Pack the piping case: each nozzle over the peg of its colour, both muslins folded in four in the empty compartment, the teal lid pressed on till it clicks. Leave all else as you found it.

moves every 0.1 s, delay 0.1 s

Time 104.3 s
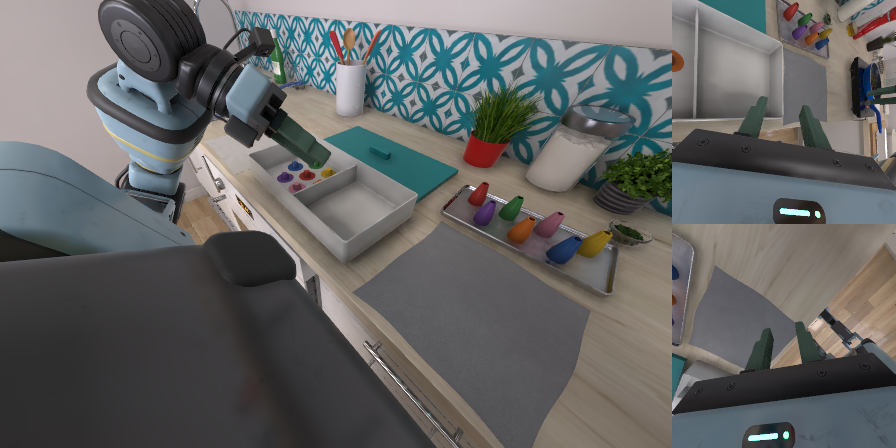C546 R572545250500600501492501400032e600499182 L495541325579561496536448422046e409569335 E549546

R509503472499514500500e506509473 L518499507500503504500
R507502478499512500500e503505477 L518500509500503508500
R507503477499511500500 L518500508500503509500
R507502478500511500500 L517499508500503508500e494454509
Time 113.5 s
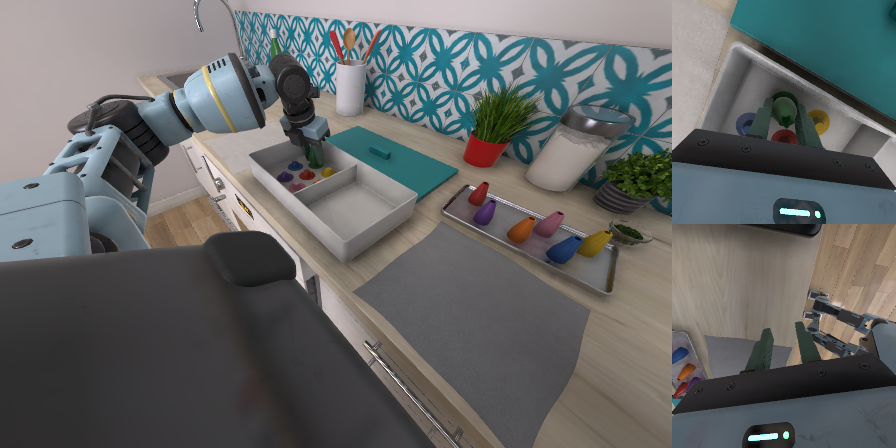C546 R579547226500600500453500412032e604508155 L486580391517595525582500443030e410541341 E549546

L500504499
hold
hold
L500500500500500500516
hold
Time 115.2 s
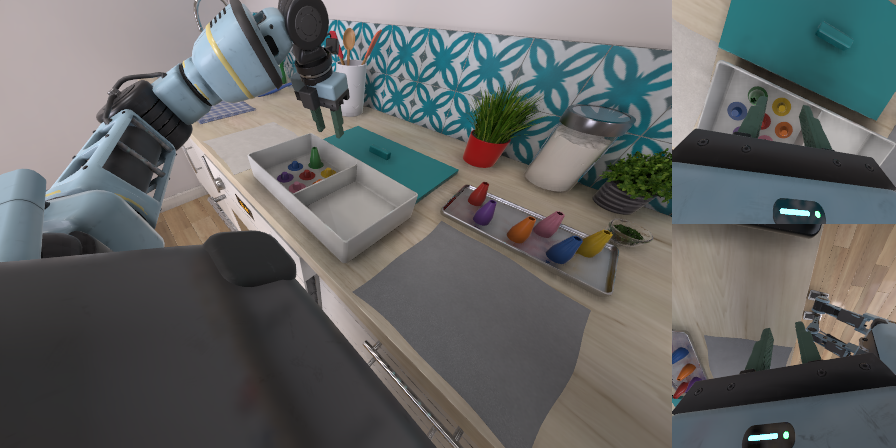C546 R579547226500600500453500412032e604508155 L503556381520595524577500436046e427536347 E549546

L555501467501508498500e536494507
L555500467501509498500
L555501467501509498500
L555501468501509498500
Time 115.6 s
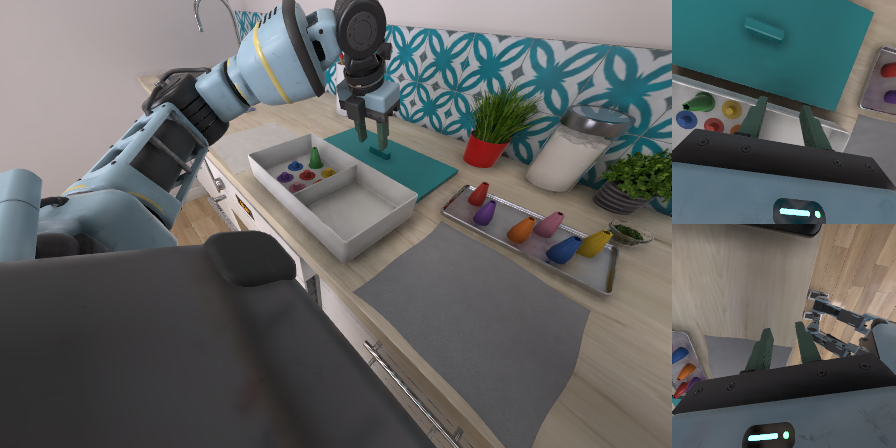C546 R579548226500600500453500412032e604508155 L524557368525594523569499428046e439534350 E549546

L555501467501509498500e548495498
L555500467501508498500e548494495
L555500467501508498500e547494492
L555501468502509498500
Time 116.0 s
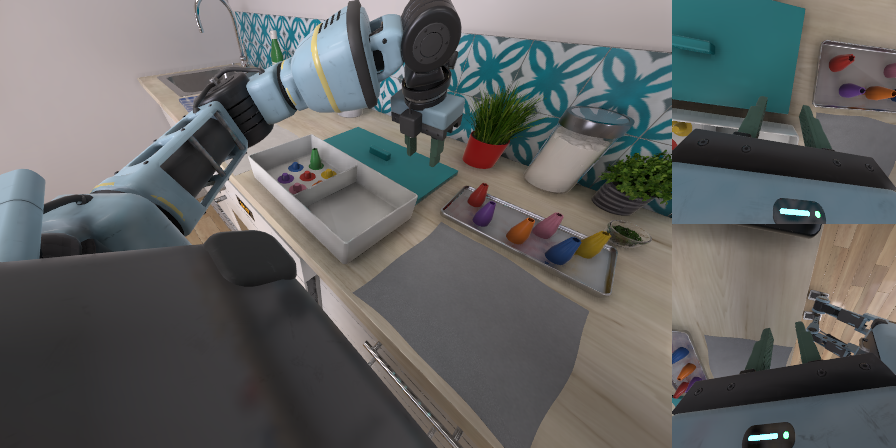C546 R579548226500600500453500412032e604508155 L549557354530593520559498420046e460533349 E549546

L555499468502509498500
L554501467501508498500
L555500467501509498500
L556500467501509498500e547495473
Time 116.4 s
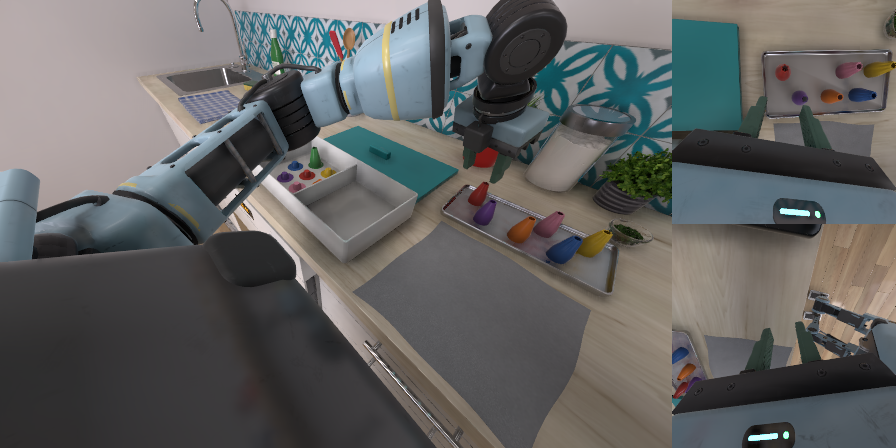C546 R579547226500600500453500412032e604508155 L573557339534592518549499413046e482531342 E549546

L555500467501508498500e545492469
L555500467502508498500
L554501468502509498500
L552505470501509498500
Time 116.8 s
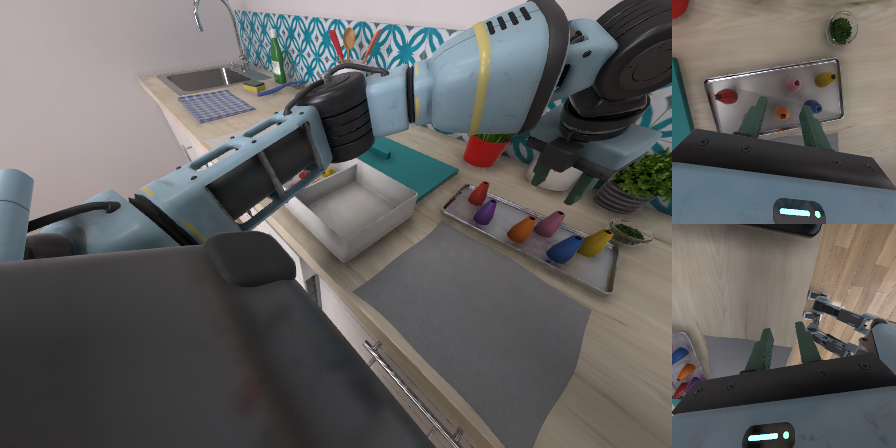C546 R579547226500600500453500412032e604508155 L597557324538591515537499407046e503528328 E549546

L546512473501508498500
L529519483
L513522493
L503515500500500499500
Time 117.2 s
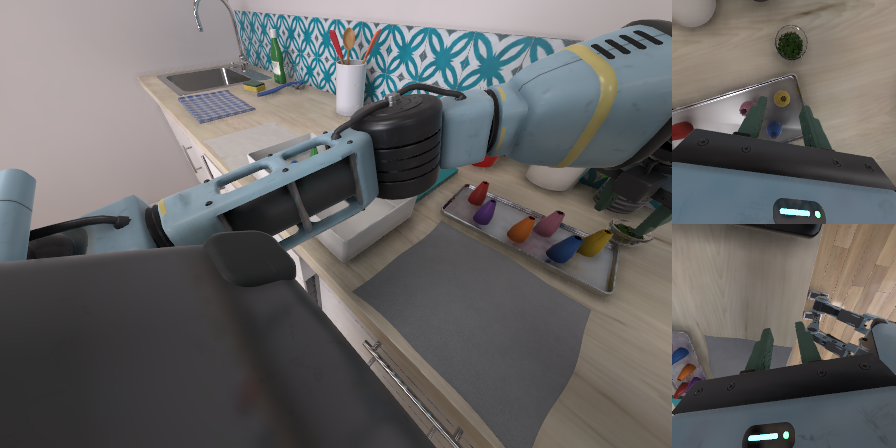C546 R579547226500600500453500412032e604508156 L616563312541590512526500404046e518531309 E549546

hold
L500500501
hold
hold
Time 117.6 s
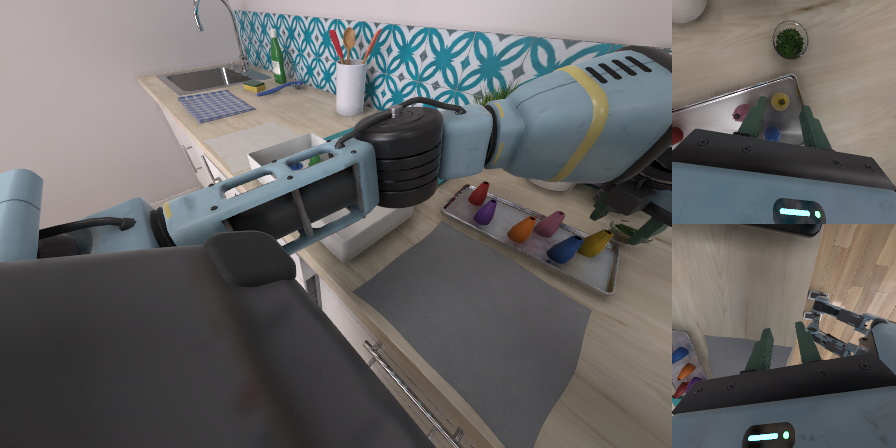C546 R579547226500600500453500412032e604508155 L616566312542590511526500404046e518532310 E549546

hold
L501509502
L502518503
L503525503
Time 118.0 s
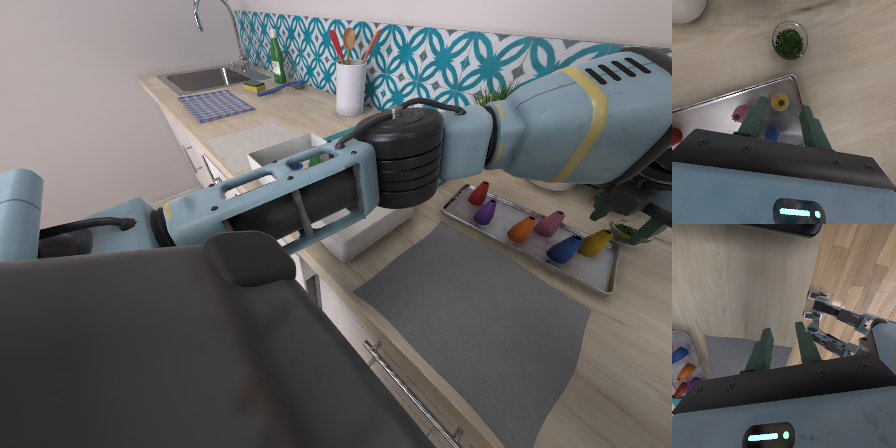C546 R579547226500600500453500412032e604508155 L617567313542590511526500404046e518533310 E549546

L503526502e499511501
L502524501e499509501
L502519501
L502512500
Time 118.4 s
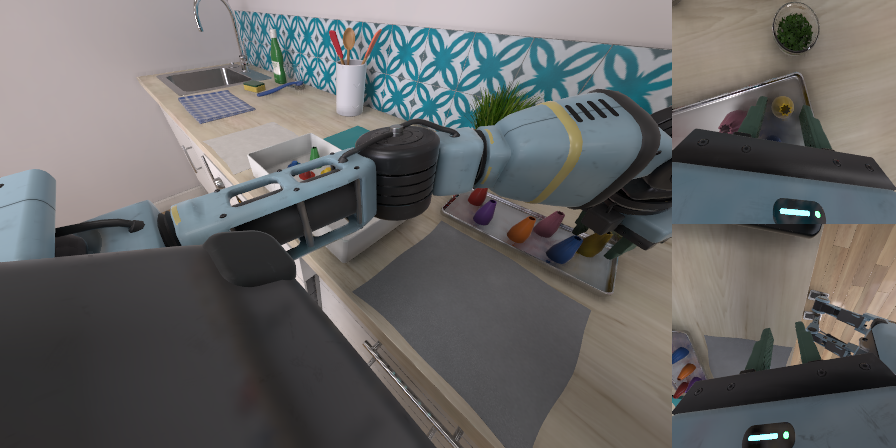C546 R579547226500600500453500412032e604508155 L618578314542590511526500404046e518538310 E549546

L501504500
hold
hold
L500500500500500500481
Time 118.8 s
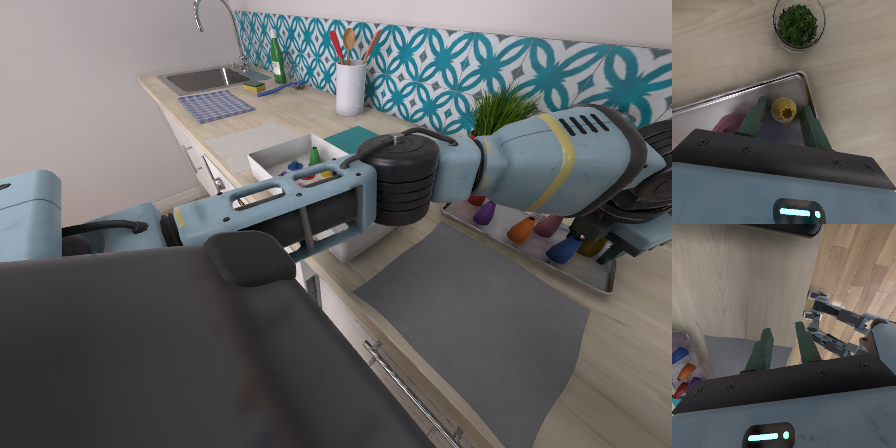C546 R579547226500600500453500412032e604508155 L618581314542590511526500404046e519540310 E549546

hold
hold
hold
L500498500
L500488500500500500496
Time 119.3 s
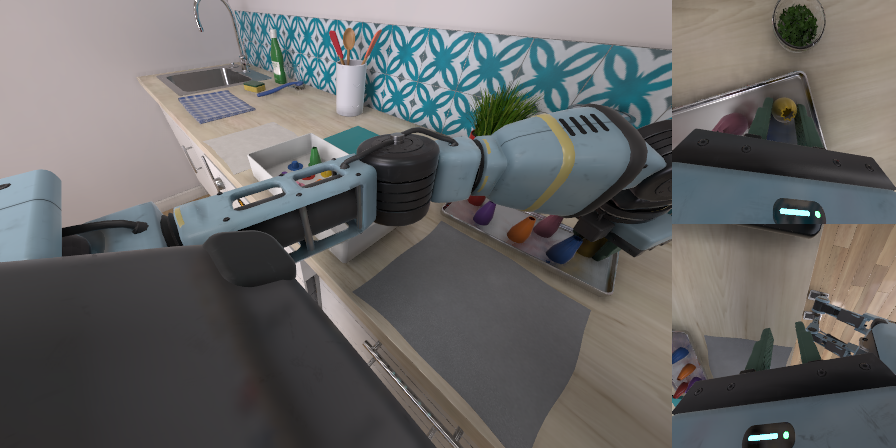C546 R579547226500600500453500412032e604508155 L618581314542590512526500404031e519540310 E549546

L500475500
L499460500
L495452502
L481456510500497500500
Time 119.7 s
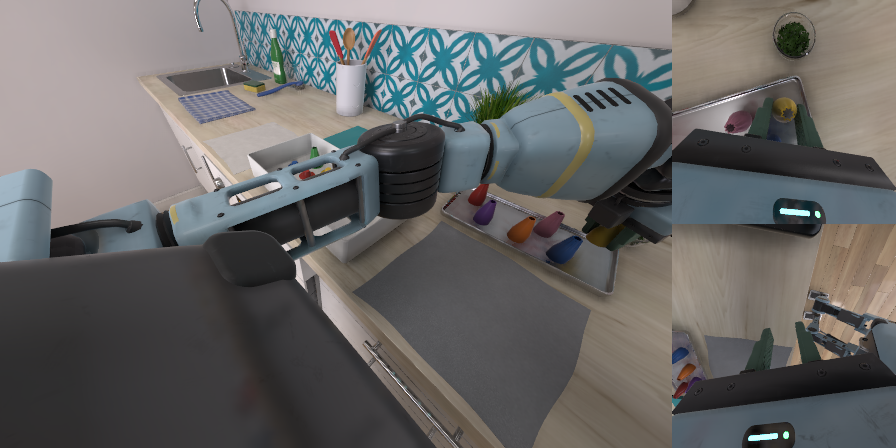C546 R579547226500600500453500412032e604508155 L618571314542590511526500404031e519534308 E549546

L465467519500495500500e472484538
L453482526500494500500
L447495529499493500500
L445501529499492501500
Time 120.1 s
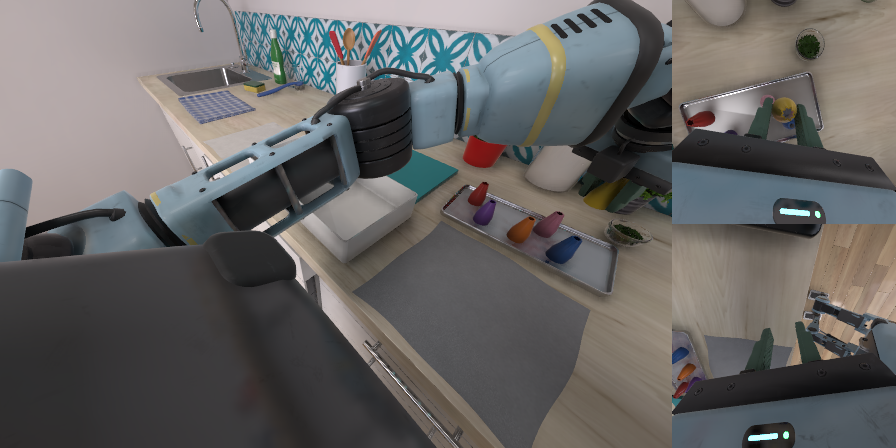C546 R579547226500600500453500412032e604508155 L602556322542590515533500406031e503529327 E549546

L444501530500492501500e450504538
L443502530500492501500
L442502530499492501500
L442502531499492501500
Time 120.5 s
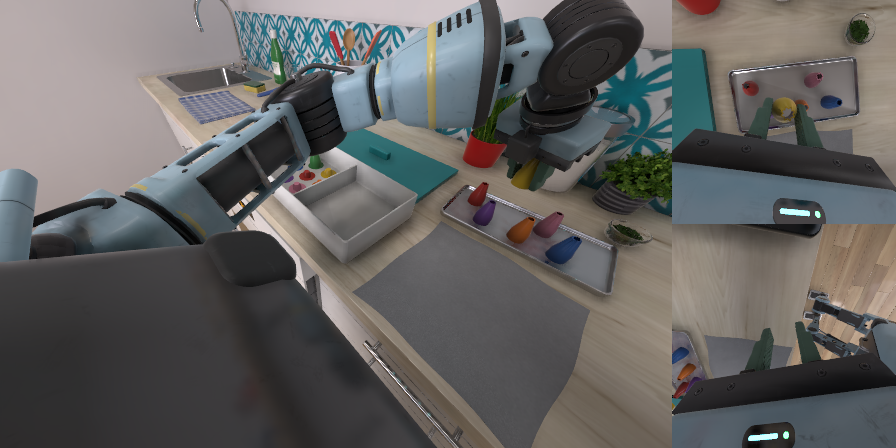C546 R579548226500600500453500412032e604508155 L578556336539590520545500410031e482531342 E549546

L443501531500492501500e448503519
L443501530500493501500e447502515
L443501530499493500500e447503511
L444501530499492500500
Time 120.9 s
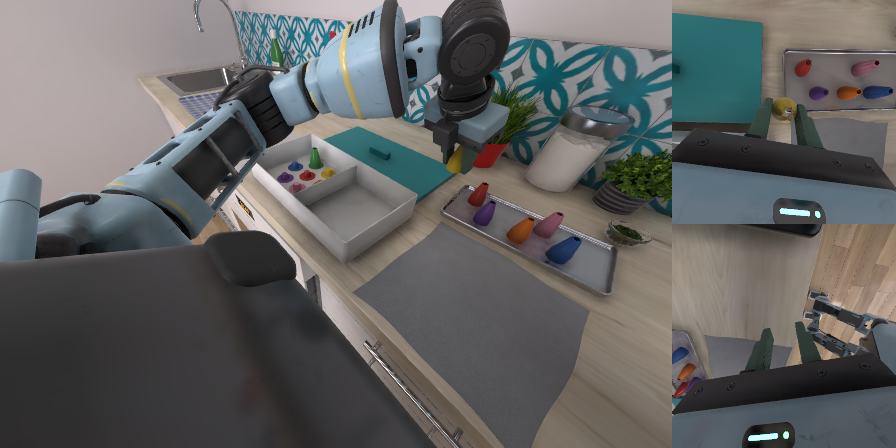C546 R579548226500600500453500412032e604508155 L553556349537590524554500416031e458533349 E549546

L444500530500492500500
L444500529500492501500
L444500530500492501500
L445499530500492500500
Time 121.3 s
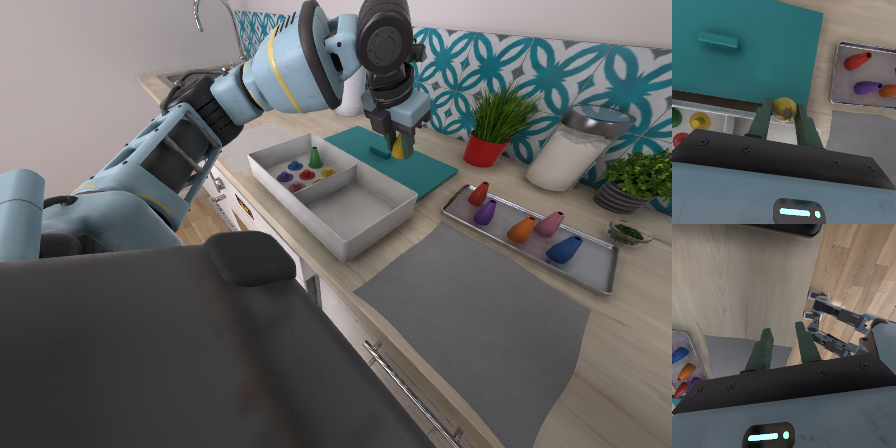C546 R579547226500600500453500412032e604508155 L531556361534590528563500422031e441535350 E549546

L444500530500493500500e451501490
L445503529500492501500e454501486
L448507528500492500500
L462522521500495500500
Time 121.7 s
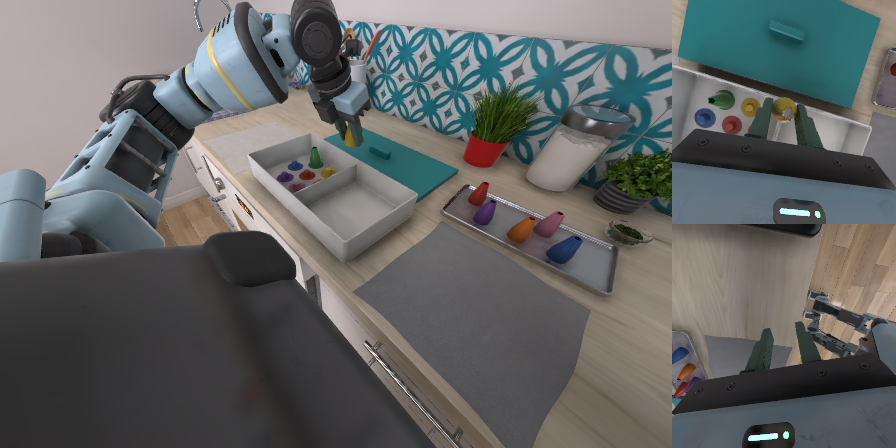C546 R579547226500600500453500412032e604508155 L504556375530590532573500431031e415537344 E549546

L478537511500497500500
L492539504
L498530501500500500500
L500517500
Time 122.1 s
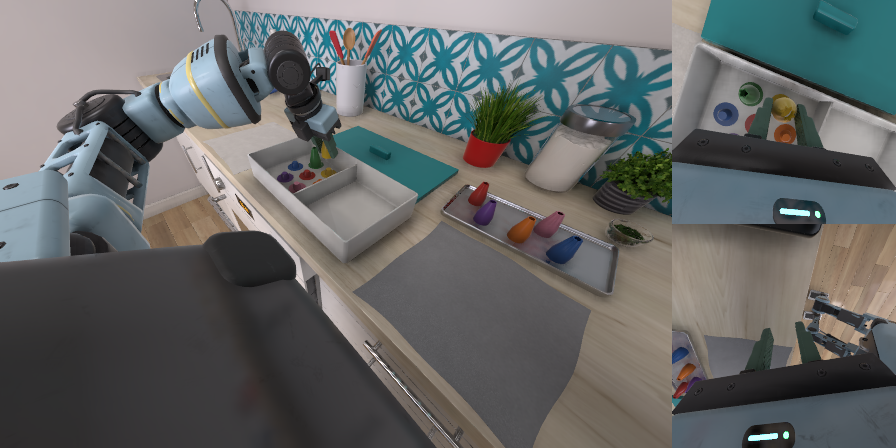C546 R579547226500600500453500412032e604508155 L495571380529590533575500434031e407540340 E549546

L500506499
hold
hold
hold
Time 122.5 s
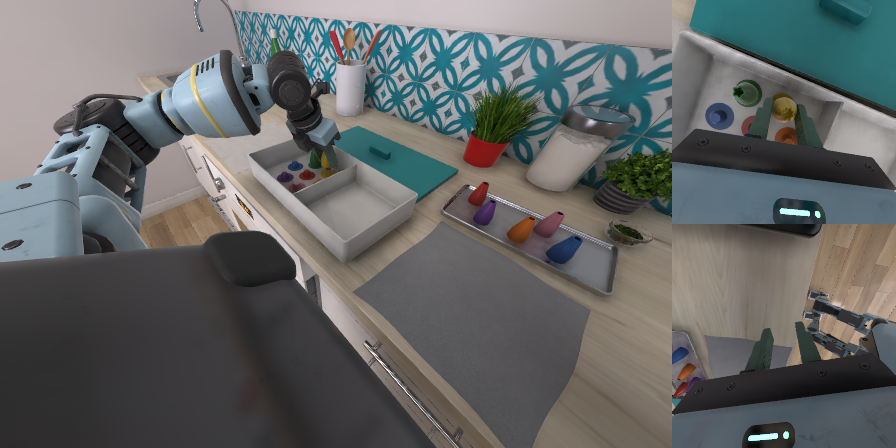C546 R579547226500600500453500412032e604508155 L495573380529590533575500434031e407540340 E549546

L501506501
L502513502
L501514501
L500512500
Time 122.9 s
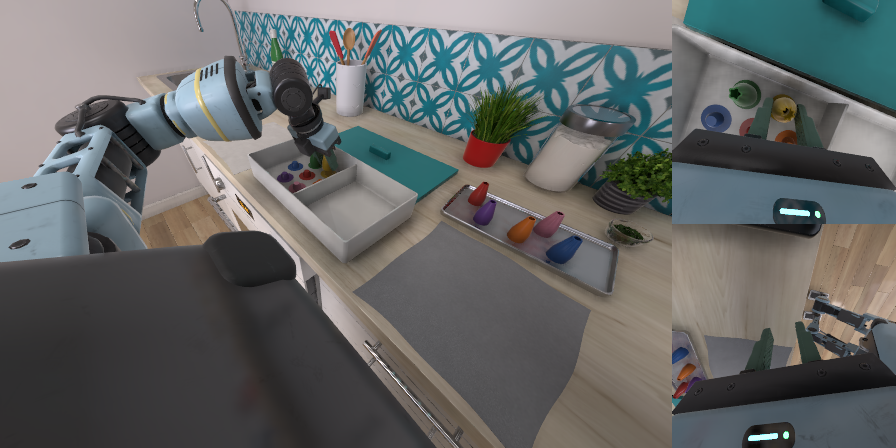C546 R579547226500600500453500412032e604508155 L496578380529590533575500434031e407540340 E549546

L500509500
L500507500
L500504500
hold
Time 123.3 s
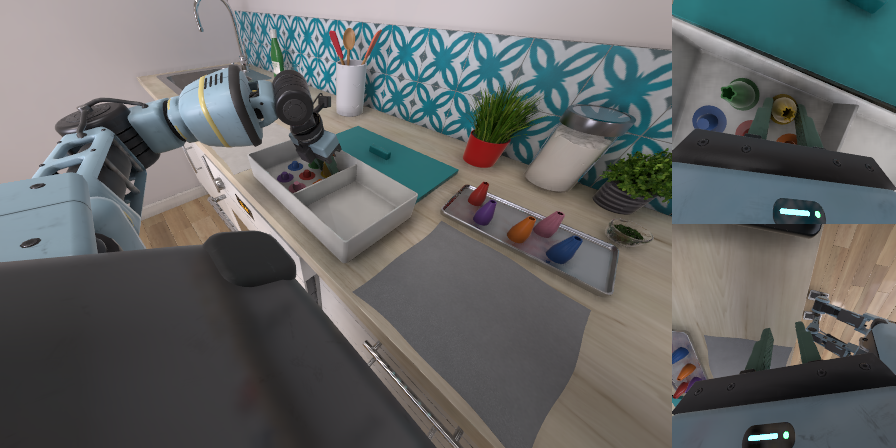C546 R579547226500600500453500412032e604508155 L496581380529590533575500434031e407541340 E549546

hold
L500500500500500500515
hold
hold
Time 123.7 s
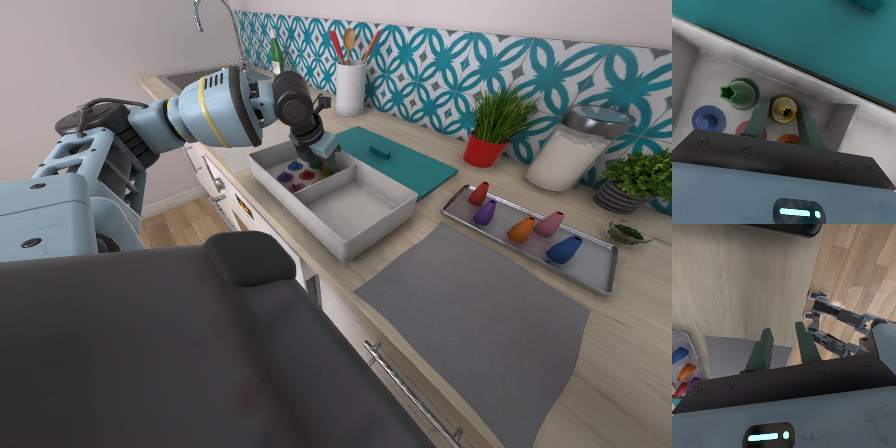C546 R579547226500600500453500412032e604508155 L496581380529590533575500434046e407541340 E549546

hold
L500494500
L500483500
L501468500
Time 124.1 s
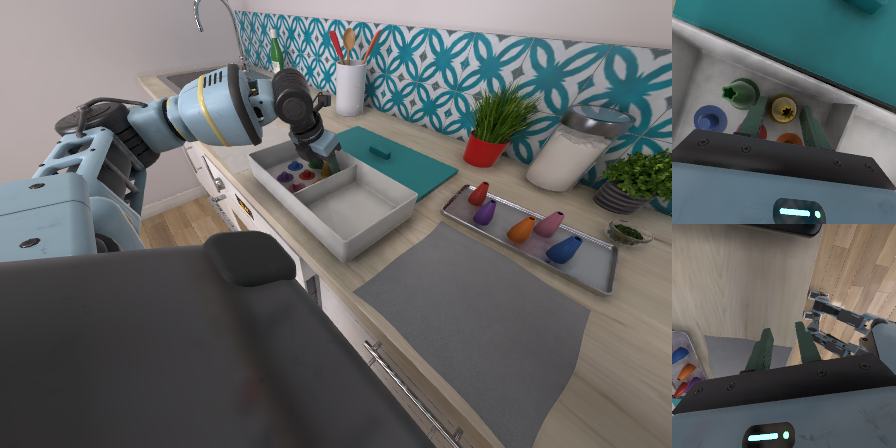C546 R579547226500600500453500412032e604508155 L495579380529590533575500434046e407541340 E549546

L501455500
Re500500500 L511453496499501501500e519490509
L528461490499503502500
L544475486499504502500
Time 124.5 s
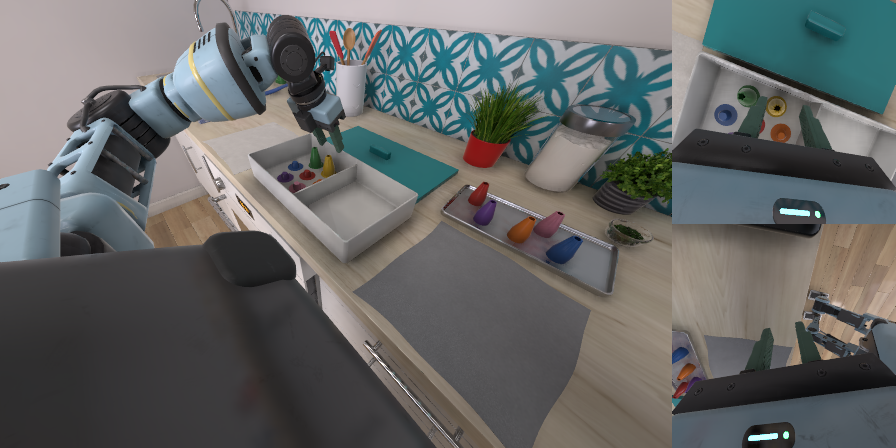C546 R579547226500600500453500412032e604508155 L501559378529590532574500432046e416537344 E549546

L554490482498505502500
L558499481498506502500
L559502480499506502500e555494509
L559502479499506502500e556492505
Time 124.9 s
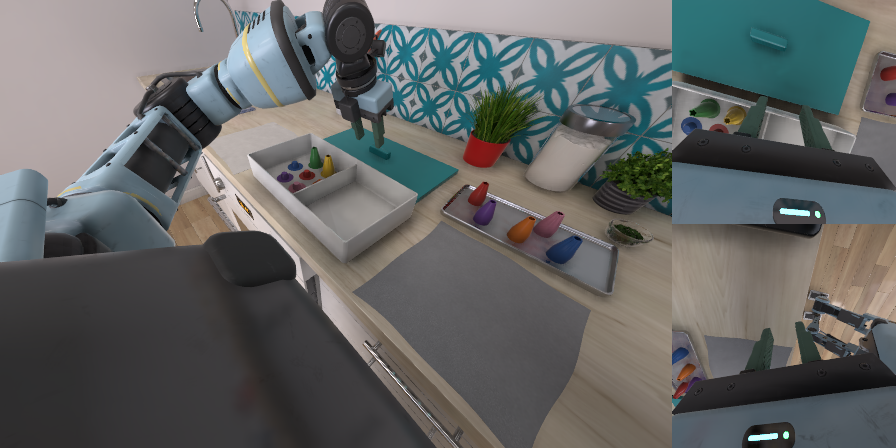C546 R579547226500600500453500412032e604508155 L523556371528592527569500427046e433535349 E549546

L559500480499506502500
L559501480498506502500
L559501480498505502500
L558501480498505502500
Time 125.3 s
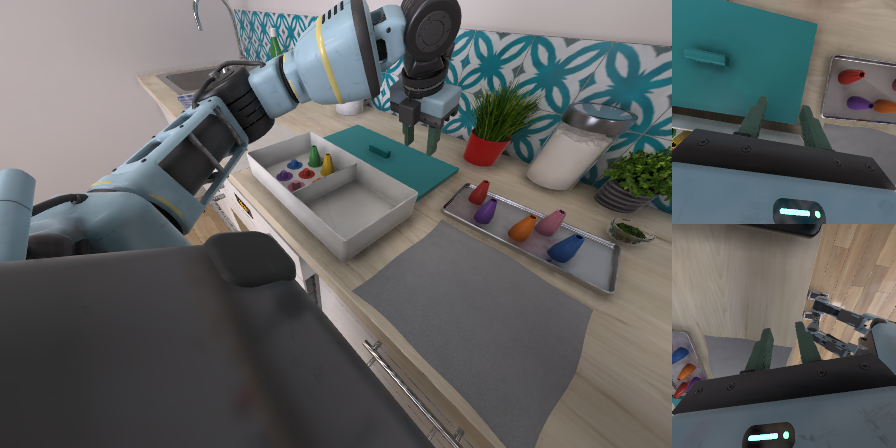C546 R579546226500600500453500412032e604507155 L549556362527594522562501421046e458531349 E549546

L558501480499506501500e555492482
L557504481499506501500e554494477
L553510482499506501500e551497475
L540518487499504501500
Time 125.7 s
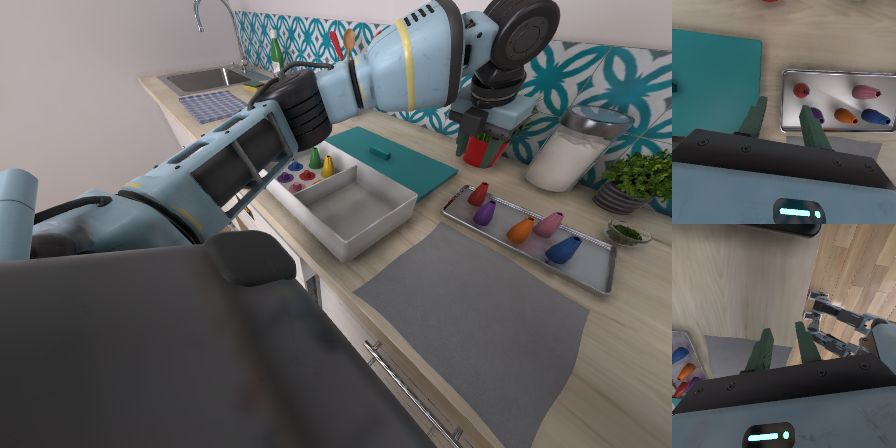C546 R579548226500600500453500412032e604508155 L577560352525595516554500416046e490530338 E549546

L521523494
L507518499500501499500
L500510500
hold
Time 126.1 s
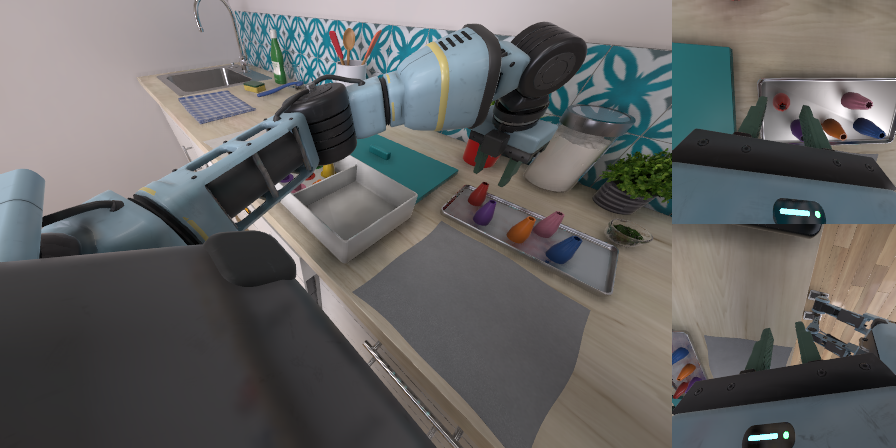C546 R579548226500600500453500412032e604508155 L582567350525596515552500415046e494533335 E549546

hold
hold
hold
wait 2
L500509500
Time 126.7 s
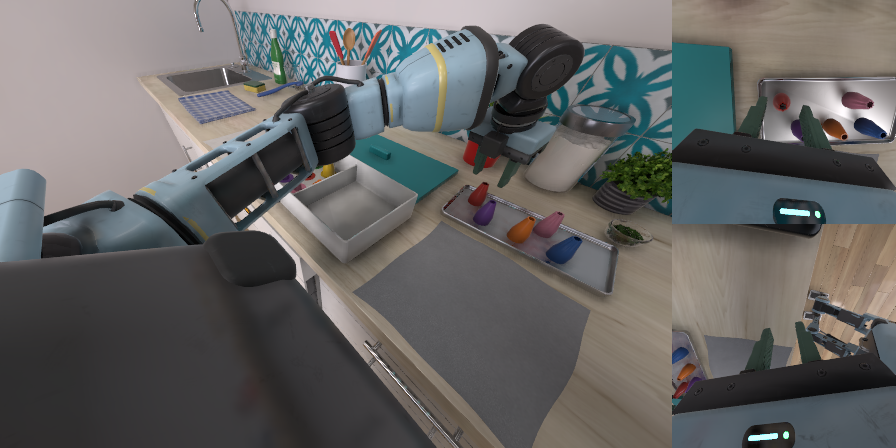C546 R579548226500600500453500412032e604508155 L582567350526595515552500415046e494533335 E549546

L500518501
L500525501
L500527501
L500526500
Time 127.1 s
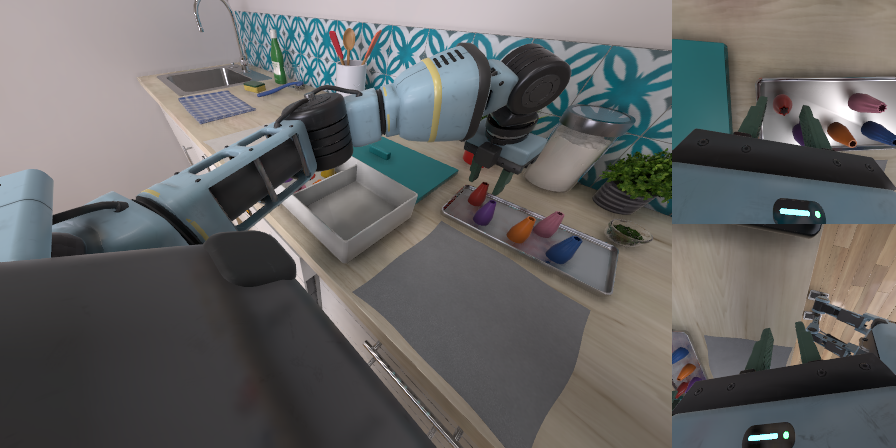C546 R579548226500600500453500412032e604508155 L582575350526595516552500415046e493539336 E549546

L500521500
L500512499
hold
hold
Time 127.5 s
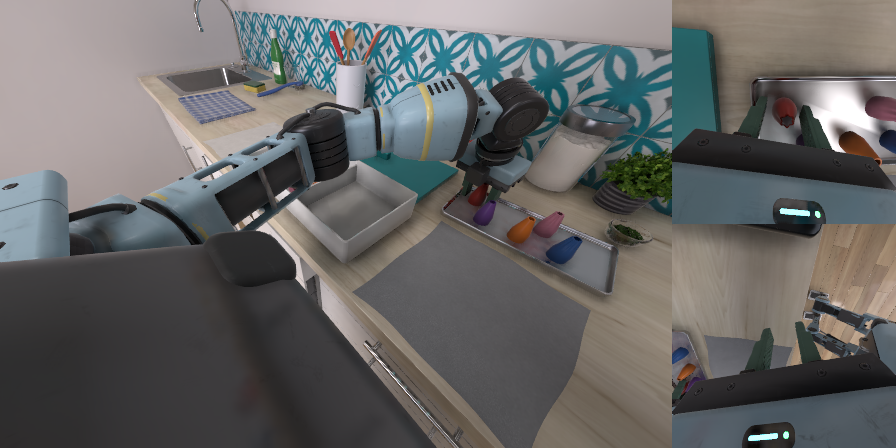C546 R579548226500600500453500412032e604508155 L582582350525595516552500415046e492542337 E549546

L500500500
L500500500500500500481
L500500500
hold
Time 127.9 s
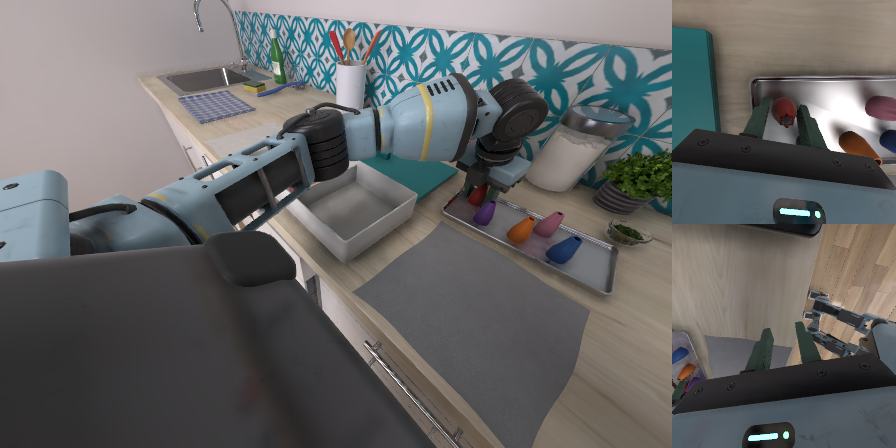C546 R579548226500600500453500412032e604508155 L582582350526595516552500415032e492542337 E549546

hold
L500498500
L500489500e501489500
L500476500e502483499
L499461501
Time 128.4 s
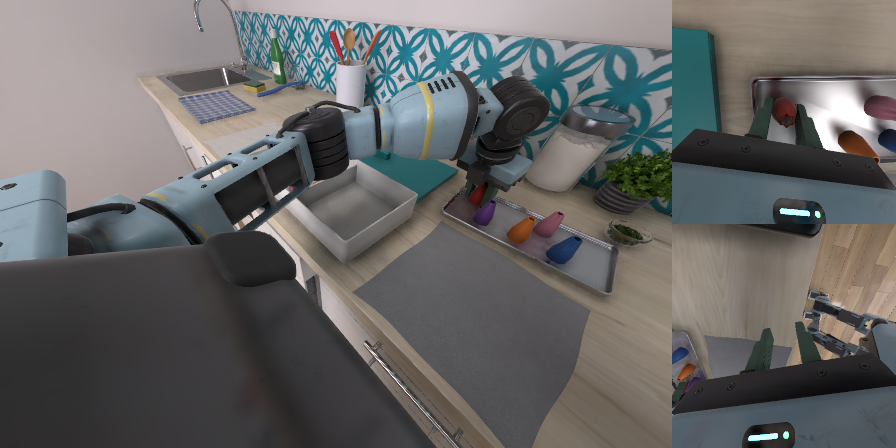C546 R579547226500600500453500412032e604508155 L582580350525595516552500415031e492540337 E549546

L496453501500499500500
L481455505500497501500
L464465509500495501500
L450480514500494500500
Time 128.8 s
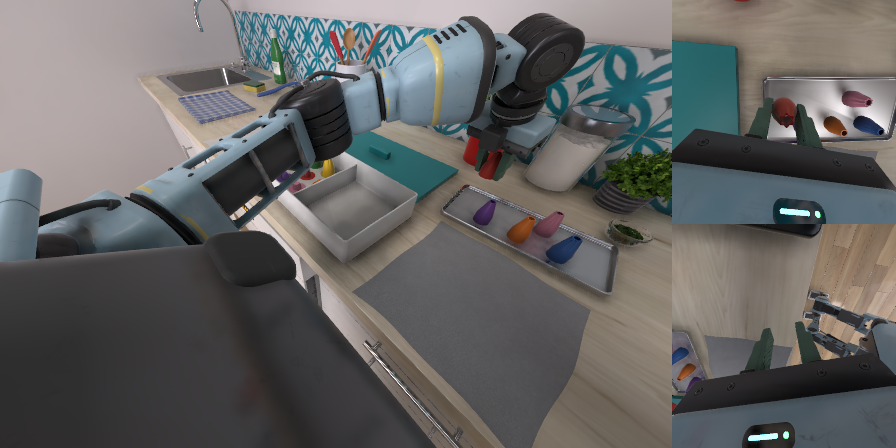C546 R579547226500600500453500412032e604508155 L579562351525596516554500416031e491531337 E549546

L443493516500493500500e449502523
L440500516499492500500e445502521
L440500516499492501500
L439501516499492501500
